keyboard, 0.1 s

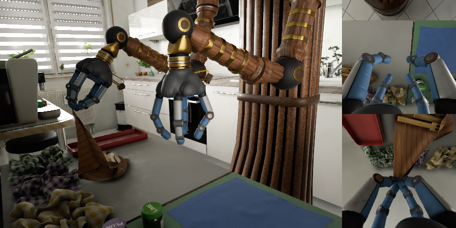R -332 127 780, -50 79 -37, -2 -44 -90, 7, tips 0 -14 177, 7 -1 174, 0 13 175, -10 1 175. L 21 197 627, 0 100 0, 99 0 -15, 64, tips 0 42 179, 42 0 179, 0 -42 179, -42 0 179. Base. Camera 1100, -1 22 98, 100 5 0

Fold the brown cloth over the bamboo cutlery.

R> r3 w1 x7
